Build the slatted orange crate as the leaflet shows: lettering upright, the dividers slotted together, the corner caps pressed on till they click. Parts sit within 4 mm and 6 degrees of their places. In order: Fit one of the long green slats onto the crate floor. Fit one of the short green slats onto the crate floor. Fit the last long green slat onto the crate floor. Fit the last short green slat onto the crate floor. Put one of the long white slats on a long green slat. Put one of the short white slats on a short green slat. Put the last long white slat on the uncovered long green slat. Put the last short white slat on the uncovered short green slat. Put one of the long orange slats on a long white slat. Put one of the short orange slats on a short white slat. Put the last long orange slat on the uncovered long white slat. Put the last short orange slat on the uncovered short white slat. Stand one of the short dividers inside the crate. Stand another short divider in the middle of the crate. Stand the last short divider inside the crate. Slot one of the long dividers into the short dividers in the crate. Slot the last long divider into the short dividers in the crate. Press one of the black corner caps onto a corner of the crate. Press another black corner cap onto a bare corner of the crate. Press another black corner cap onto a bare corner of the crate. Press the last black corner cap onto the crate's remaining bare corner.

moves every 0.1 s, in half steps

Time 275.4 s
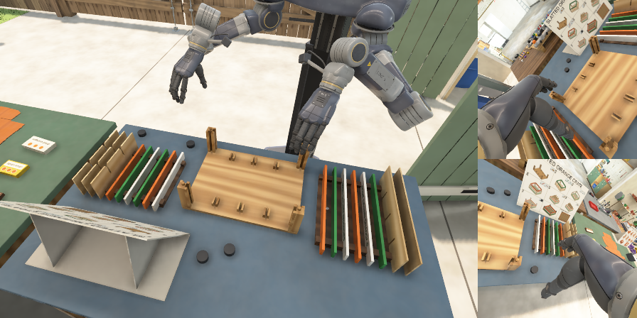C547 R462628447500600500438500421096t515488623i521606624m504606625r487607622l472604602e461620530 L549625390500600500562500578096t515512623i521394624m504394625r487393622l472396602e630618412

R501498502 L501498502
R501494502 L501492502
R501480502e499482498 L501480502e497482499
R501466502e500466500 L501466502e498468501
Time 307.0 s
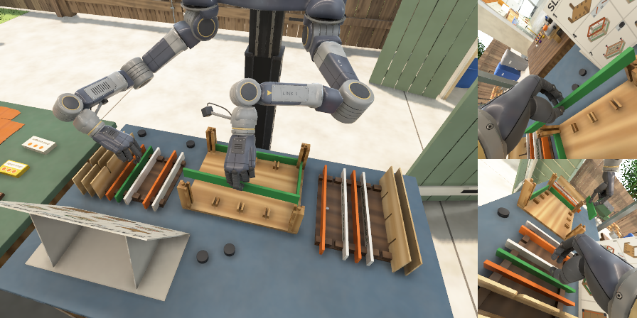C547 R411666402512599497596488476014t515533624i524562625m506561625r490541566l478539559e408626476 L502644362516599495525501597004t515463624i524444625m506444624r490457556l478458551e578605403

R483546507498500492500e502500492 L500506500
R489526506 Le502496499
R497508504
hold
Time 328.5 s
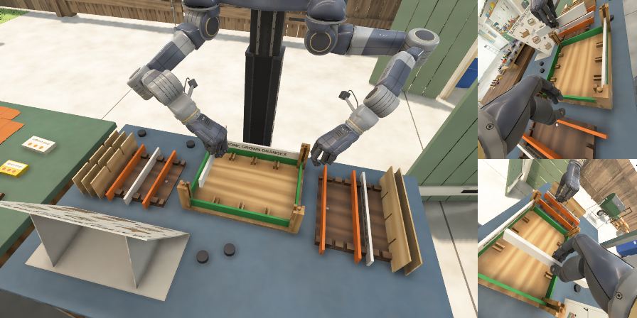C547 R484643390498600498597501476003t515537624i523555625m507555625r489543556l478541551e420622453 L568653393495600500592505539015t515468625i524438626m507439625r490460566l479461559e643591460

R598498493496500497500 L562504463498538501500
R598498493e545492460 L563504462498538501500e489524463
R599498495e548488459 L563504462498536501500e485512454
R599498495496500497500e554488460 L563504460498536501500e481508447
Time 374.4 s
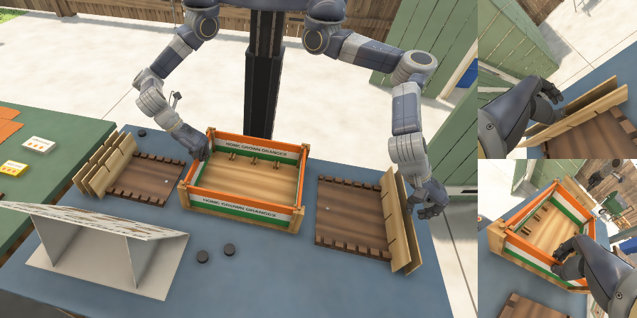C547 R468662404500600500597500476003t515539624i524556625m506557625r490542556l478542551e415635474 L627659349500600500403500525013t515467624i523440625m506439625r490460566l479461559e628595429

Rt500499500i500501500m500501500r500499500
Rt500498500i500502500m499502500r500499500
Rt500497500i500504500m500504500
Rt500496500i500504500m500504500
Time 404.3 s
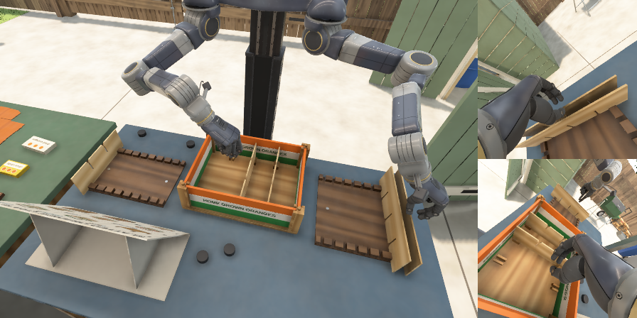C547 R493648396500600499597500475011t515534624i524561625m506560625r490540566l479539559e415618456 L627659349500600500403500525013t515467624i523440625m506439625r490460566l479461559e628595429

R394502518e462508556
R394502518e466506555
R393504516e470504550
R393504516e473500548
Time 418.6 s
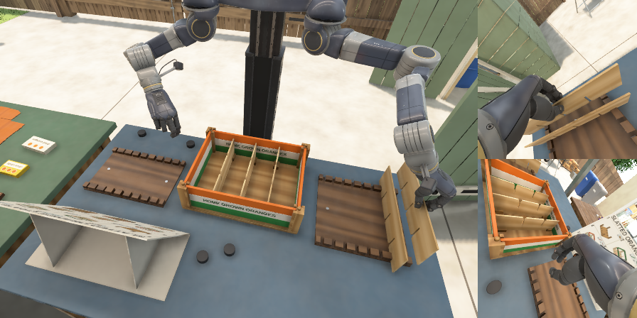C547 R445645418501600498550498414017t515531624i523563625m507563625r490540566l479539559e401624506 L627648350500600500403500524000t515460624i524447625m507446626r490460559l479460554e629590430

R430500526503532501500e506496554 L483402507500506500500r500499498l500499498e499446503
R438500524503528501500e506498542 L453428514500516500500e500460504
R450500517501524502500e505500531 L421460522500528500500e501478506
R472500511500514500500 L403482527499534498500t503480492r500499499l500499499e503492505
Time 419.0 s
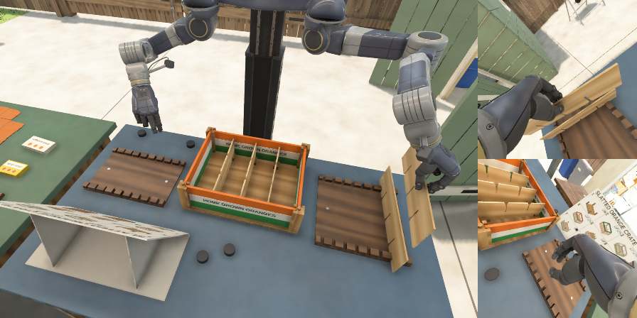C547 R431646423500600500530500405017t515531624i523563625m507563625r490540566l479539559e403624517 L617632352500600499407500536000t515460624i524447625m507446626r490459557l478459552e630581431

L400494528499536498500e500498500
L400500528500536500500e494496492
R500498500501500502500 L397500528500536500500m498511494r500499499e492496489
L398500529500538500500e486500482
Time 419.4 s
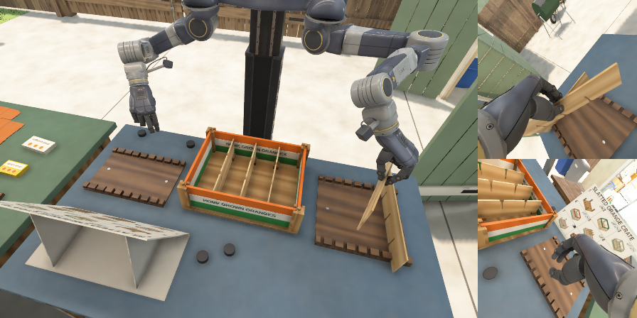C547 R430646423500600500528500404017t515531624i523563625m507563625r490540566l479539559e403624517 L594632359501600498420502560000t515460624i524447625m506446626r490458557l478458551e629580430

L400498528500538500500e482500478
L400498528500536500500e476500472
L400498528500536500500e472498469
L400500528500536500500e469500467
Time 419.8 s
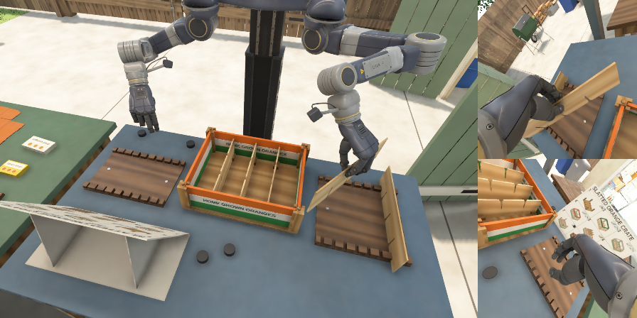C547 R430645423500600500528500404017t515531624i523563625m507563625r490540566l479539559e403623517 L575632364501600498437503578000t515460624i524446625m505447626r490458556l478458551e624580425

L399500527500536500500e465500464
L399500527500536500500e460498463
L398498529500536500500e457502462
L398498529500536500500e453500462
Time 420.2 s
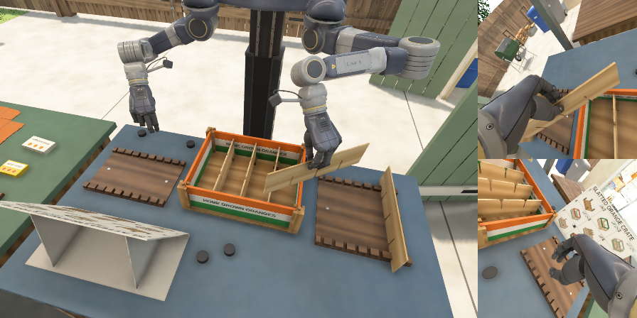C547 R430645423500600500528500404017t515531624i523563625m507563625r490540566l479539559e403624517 L549632371501600497464503593000t515460624i524446625m505447626r490458556l478458551e615580417

L400500528500536500500e451502463
L401500528500536500500e447504465
L400500528500538500500e442498467
L400498528500536500500
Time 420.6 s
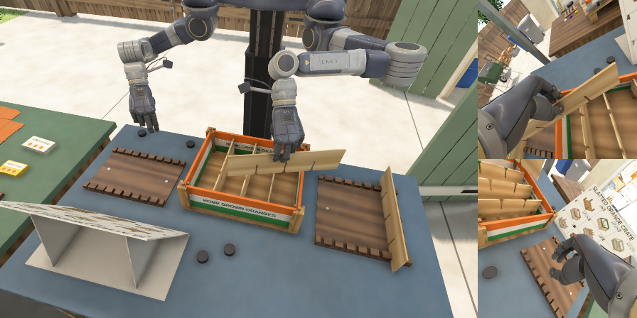C547 R430646423500600500528500404017t515531624i523563625m507563625r490540566l479539559e403624517 L527632377501600497492503600000t515460624i524446625m505447626r490458556l478458551e603580409

L401498528500536500500
L404500528498536501500e438504477
L414502525498532501500t502480492i497511496e440498482
L441512518500522500500
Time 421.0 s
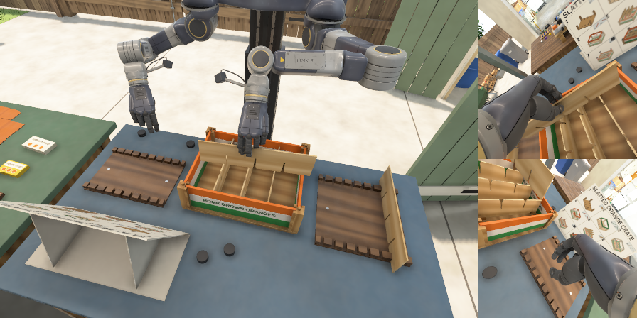C547 R430646423500600500528500404017t515531624i523563625m507563625r490540566l479539559e403624517 L505632383501600496518504598000t515460624i524446625m505447626r490458556l478458551e589580404

L470520511500512500500
L489516506
hold
hold
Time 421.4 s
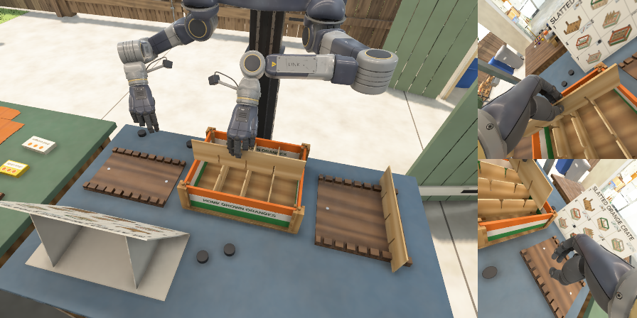C547 R430645423500600500528500404017t515531624i523563625m507563625r490540566l479539559e403624517 L501636384501600496523504597000t515460624i524447625m505447626r490458556l478458551e585582403

hold
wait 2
R505498502
L505500502
hold
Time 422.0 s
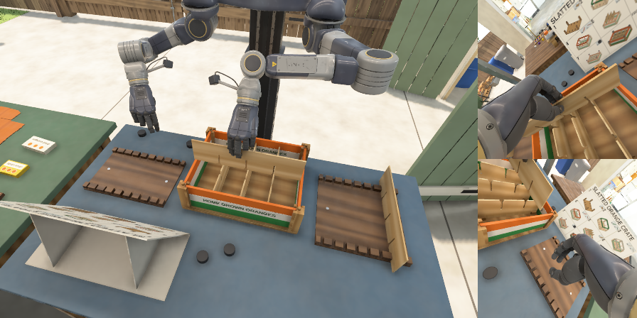C547 R430645423500600500528500404017t515531624i523563625m507563625r490540566l479539559e403624517 L501636384501600496523504597000t515460624i524447625m505447626r490458556l478458551e586582403

R503500501
hold
hold
L504510503497502504500
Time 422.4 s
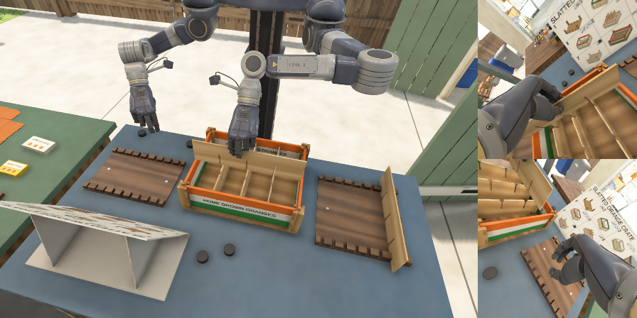C547 R430646423500600500528500404017t515531624i523563625m507563625r490540566l479539559e403624517 L501636384500600496523504597000t515460624i524447625m505447626r490458556l478458551e586582403

L504522503497502506500
L504524503497500504500
L505518502
L501514502499500498500
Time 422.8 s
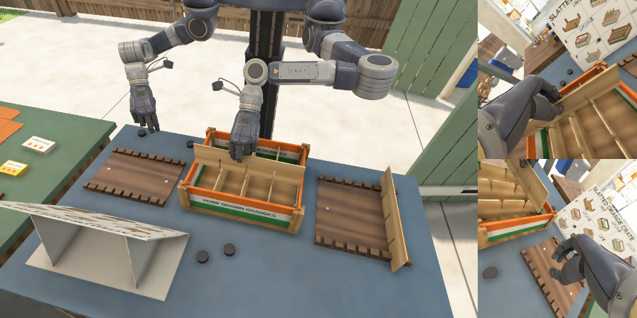C547 R430646423500600500528500404017t515531624i523563625m507563625r490540566l479539559e403624517 L502641384498600494524506597000t515460624i524447625m505447626r490458556l478458551e587586403

L498514501498500496500
L499516503498500496500
L499518503t502480492i497511495m501511494
L501516502499500498500e490502498
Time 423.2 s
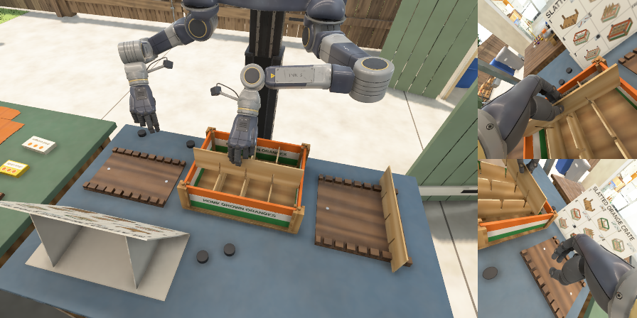C547 R430646423500600500528500404017t515531624i523563625m507563625r490540566l479539559e403624517 L501645384500600494524506597000t515460624i524447625m506447626r490458556l478458551e586587403

L501514502
L501514502m499509495
L504516503
L504518503
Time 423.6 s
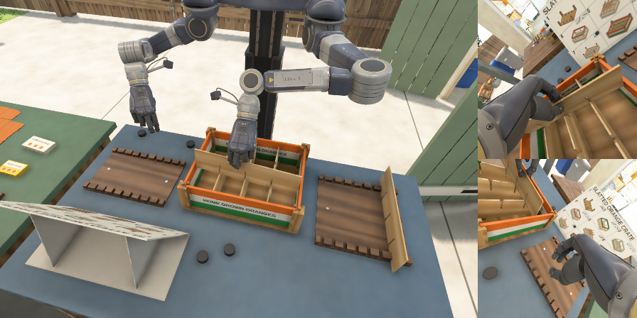C547 R430646423500600500528500404017t515531624i523563625m507563625r490540566l479539559e403624517 L501649384501600493524506597000t515460624i524447625m508446626r490458556l478458551e585588403

L503520501
L501524502
L501528502
L503528501e496512500
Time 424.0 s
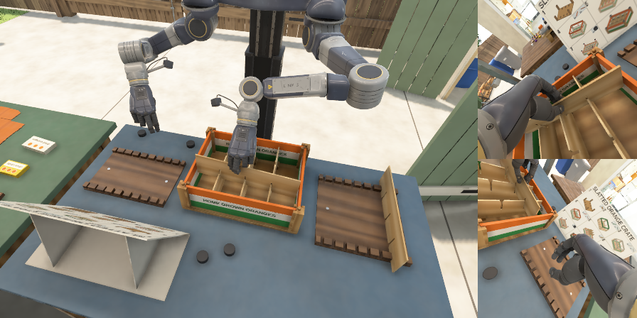C547 R430646423500600500528500404017t515531624i523563625m507563625r490540566l479539559e403624517 L501655384501600493524506597000t515460624i524447625m508446625r490458556l478458551e585592403

L503522501e500508500
L504520503e500508500
L501518502
L501512502
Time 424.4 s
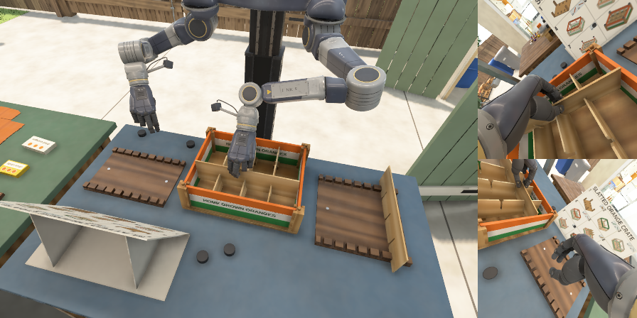C547 R430646423500600500528500404017t515531624i523563625m507563625r490540566l479539559e403624517 L500658384501600493524506597000t515460624i524447625m508446625r490458556l478458551e584594403

hold
hold
L507496501
R503498501 L507486501
L505480502
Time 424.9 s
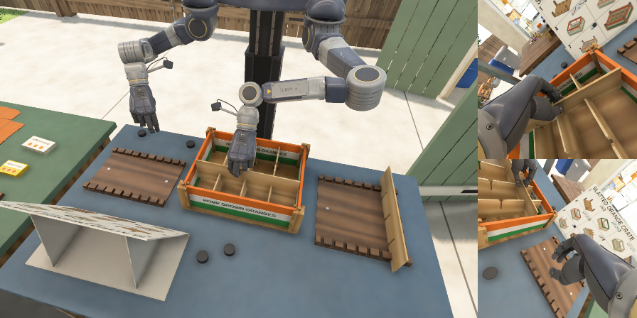C547 R430646423500600500528500404017t515531624i523563625m507563625r490540566l479539559e403624517 L501657384501600493524506597000t515460624i524447625m508446625r490458556l478458551e584593403

L502480504
L501486502
Lt503480492
hold
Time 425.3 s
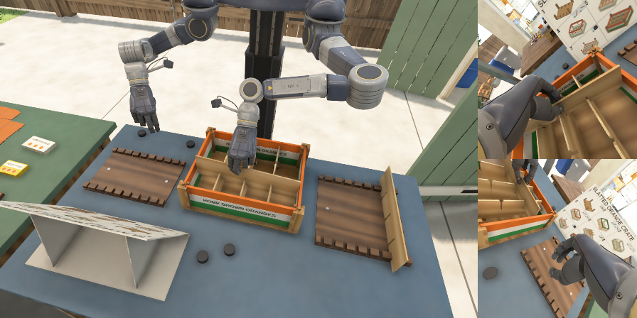C547 R430645423500600500528500404017t515531624i523563625m507563625r490540566l479539559e403624517 L501655384501600493524506597000t515460624i524447625m508446625r490458556l478458551e585592403

hold
L501498502500496500500
L501500502502494499500
L501502502501494497500
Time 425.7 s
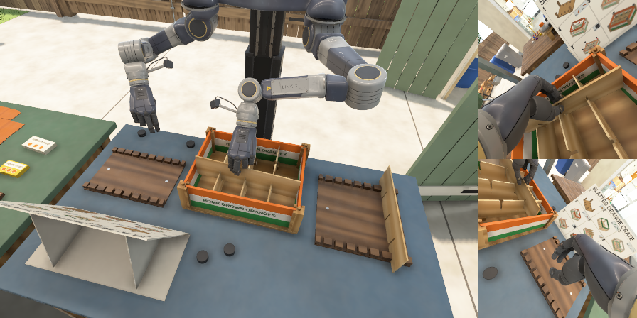C547 R430646423500600500528500404017t515531624i523563625m507563625r490540566l479539559e403624517 L501655384502600494521505598000t515460624i524447625m508446625r490458556l478458551e584592402

L501502502501494497500
L502508504
L504514503500498500500
L503518501e497502499
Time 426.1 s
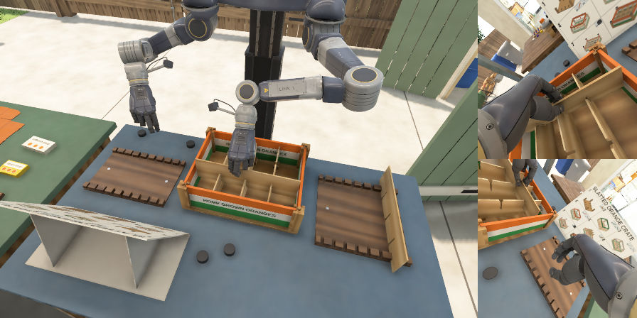C547 R430646423500600500528500404017t515531624i523563625m507563625r490540566l479539559e403624517 L501658384503600495519505598000t515460624i524447625m508446625r490458556l478458551e582594402

L503516501
L503508501t504480492m498510495
hold
hold
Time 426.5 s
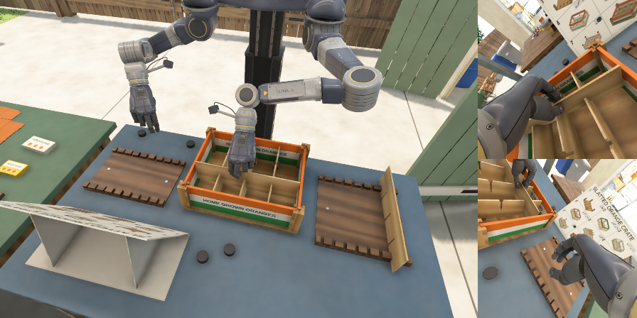C547 R430646423500600500528500404017t515531624i523563625m507563625r490540566l479539559e403624517 L501659384503600494519505598000t516460624i524447625m508446625r490458556l478458551e582594402

hold
L501518502
L501538502
L501538502
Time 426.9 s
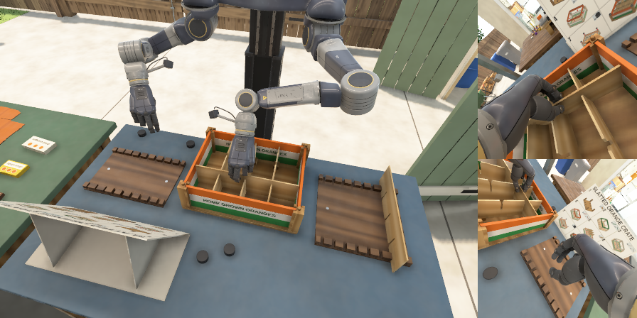C547 R430646423500600500528500404017t515531624i523563625m507563625r490540566l479539559e403624517 L501665384503600495519505598000t516460624i524447625m508446625r490458556l478458551e581597402

L501528502t503484494i498508497m498508496
Lt501495498i499503499m499503499
Lt500501500i500499500m500499500
Lt500502500i500498500m501498500
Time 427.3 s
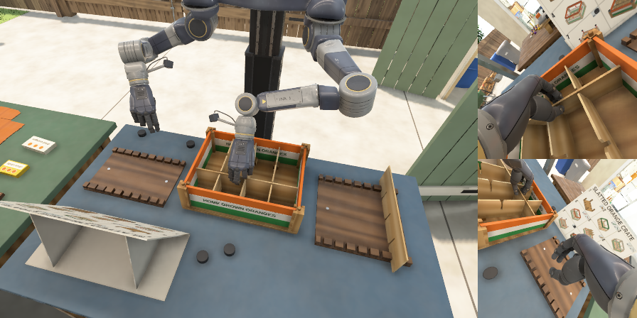C547 R430645423500600500528500404017t515531624i523563625m507563625r490540566l479539559e403624517 L501667384503600494519505598002t515462625i524446625m508445626r490458556l478458551e581599403

Lt500503500i500496500m501496500
Lt500504500i500496500m501496500
Lt500507500i500493500m499493500r500500503l500501501
L503498501t500505500i500494500r500501504l501502505
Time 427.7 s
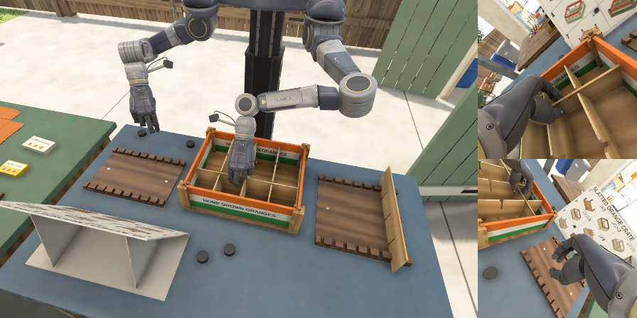C547 R430646423500600500528500404017t515531624i523563625m507563625r490540566l479539559e403624517 L501667384503600494519505598010t515466625i524442625m508441626r490458557l478459551e581599403

Lm498496500r500500505l500501504
Lr500501504l500501503
Lr500500504l500500502
Lr500500502
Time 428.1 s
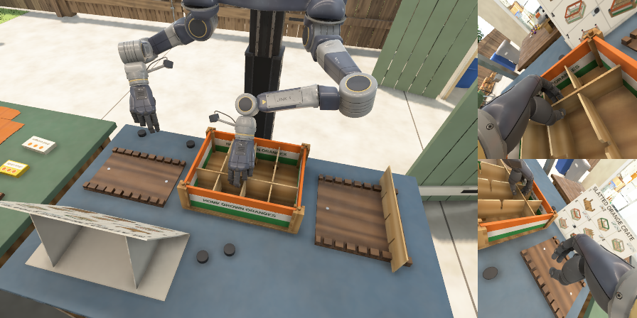C547 R430646423500600500528500404017t515531624i523563625m507563625r490540566l479539559e403624517 L501667384503600494519505598017t515469625i524438625m506437626r490459563l478460556e581599403

Lr500500502l501500502
Lr500500502
L501494502l500500502
L501464502503500501500r500501501e504478498
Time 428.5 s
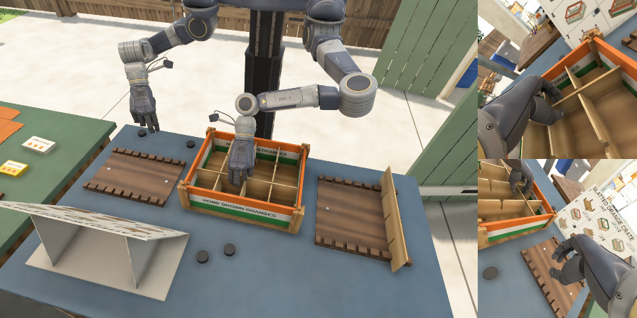C547 R430646423500600500528500404017t515531624i523563625m507563625r490540566l479539559e403624517 L501666384503600495519504598017t515469625i524438625m506437626r490459565l478460558e581599403

L504432500506498503500t500499500m500501500r500501501l500501502e511462499
L518414495507494505500t500494499i499502500m500503499r500501500l501500500e526456502
L533416494507488505500t500498500m500502500r500501501l501500501e537460505
L560448486504478503500t500495499i499503500m500503499r499500500l501500500e546474510
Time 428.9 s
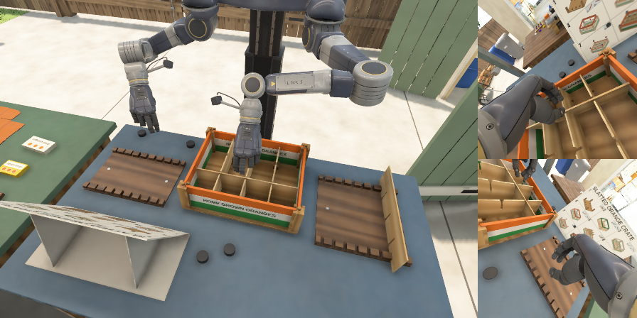C547 R430646423500600500528500404017t515531624i523563625m507563625r490540566l479539559e403624517 L506649383500600500512500599012t515466624i523439625m506439625r490460566l479461559e586590403

L584482480501468502500t500501500i500501500m500501500e556492516
L596500476500464500500m499500500e558500519
L596504476500464500500m500499500e557502522
L596502476500464500500i500499500e553502524
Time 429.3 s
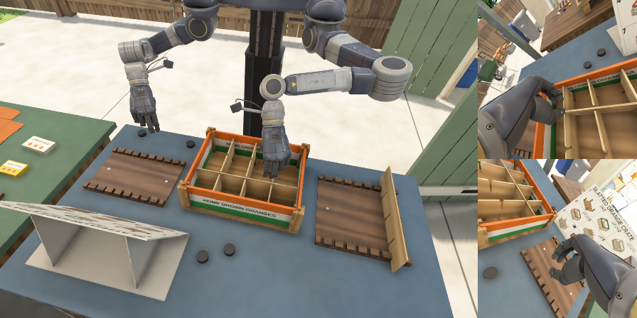C547 R430646423500600500528500404017t515531624i523563625m507563625r490540566l479539559e403624517 L526649377499600500485500599012t515467624i523440625m506439625r490460566l479461559e599589407

L594502477500462500500r501500500e552500525
L594502477502462499500e547500525
L594502477502464499500e546500527
L596502476499464498500e543502529
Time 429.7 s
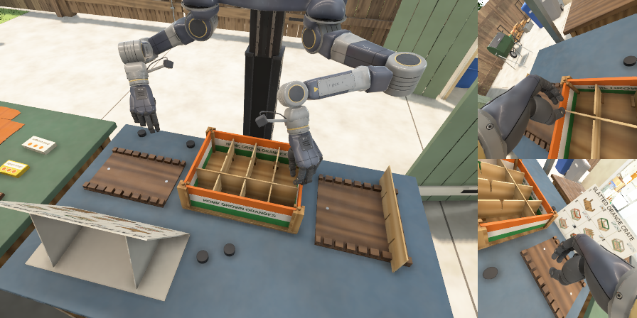C547 R430646423500600500528500404017t515531624i523563625m507563625r490540566l479539559e403624517 L547649371499600500457499590013t515467624i523439625m506439625r491460566l479461559e611589413

L596502476499464498500e540500529
L594502477500462500500e538502529
L594502477500462500500e532500526
L594502477500464500500e527500524
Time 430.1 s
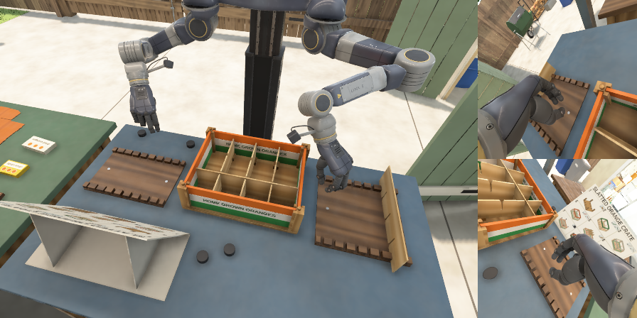C547 R430646423500600500528500404017t515531624i523563625m507563625r490540566l479539559e403624517 L568650366499600500434499575013t515467624i523439625m506439625r491460566l479461559e619589420

L594502477499464498500e524502524
L594502477499464498500e519502519
L594502477500462500500e516502517
L594502477500462500500e516502517
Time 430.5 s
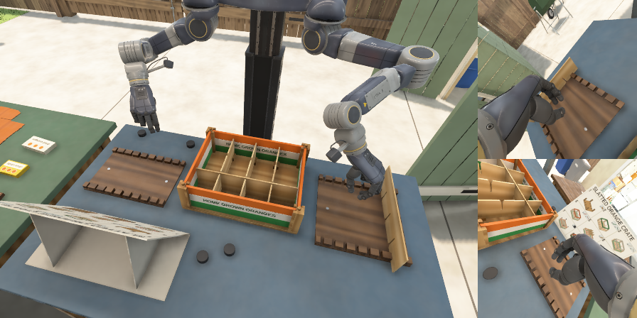C547 R430645423500600500528500404017t515531624i523563625m507563625r490540566l479539559e403624517 L588651360499600500415499553013t515467624i523439625m506439625r491460566l479461559e625590425

L592502478500464500500
L592502478499464498500
L591506479499466498500e501508502
L579516483500474500500e500508500
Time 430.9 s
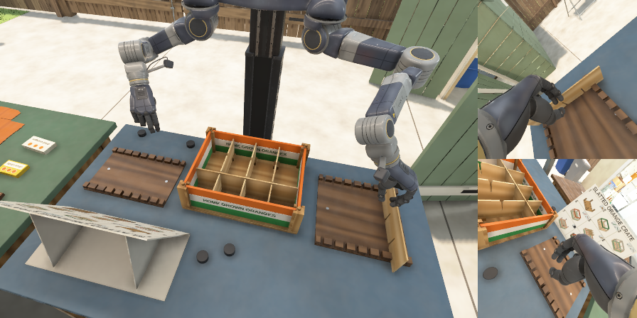C547 R430645423500600500528500404017t515531624i523563625m507563625r490540566l479539559e403623517 L608652354499600500404499529013t515467624i523439625m506439625r491460566l479461559e627591427

L565524486500484500500e501510502
L551530489e502518504
L539530493499498498500e503514505
L521520498
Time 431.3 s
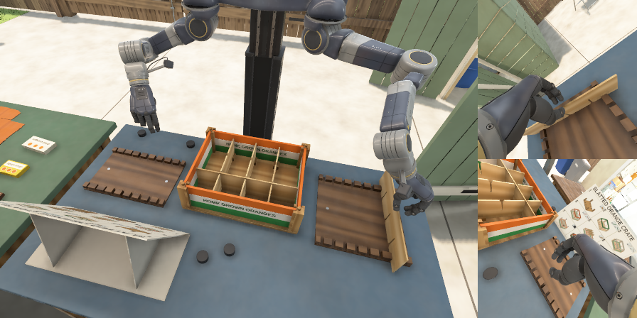C547 R430645423500600500528500404017t515531624i523563625m507563625r490540566l479539559e403624517 L619659352500600501403499524013t515467624i523439625m506439625r491460566l479461559e627594428

hold
hold
hold
hold
hold
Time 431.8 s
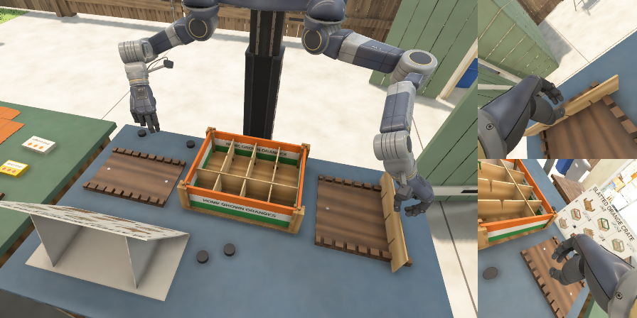C547 R430645423500600500528500404017t515531624i523563625m507563625r490540566l479539559e403624517 L619659352500600500403500524013t515467624i523439625m506439625r491460566l479461559e627594428

L498498501
L496498502
hold
hold
hold
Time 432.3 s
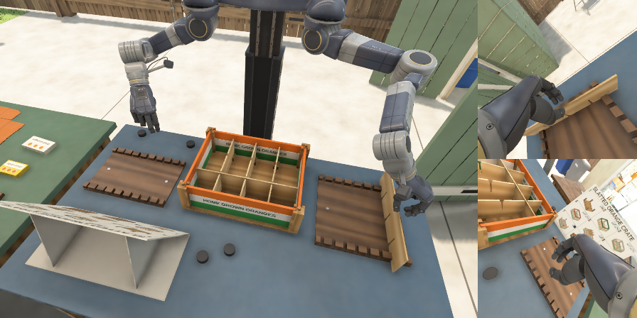C547 R430645423500600500528500404017t515531624i523563625m507563625r490540566l479539559e403624517 L618659352500600500403500524013t515467624i523439625m506439625r491460566l479461559e627594428

L502510504
L502520504
L502522504
L501520502
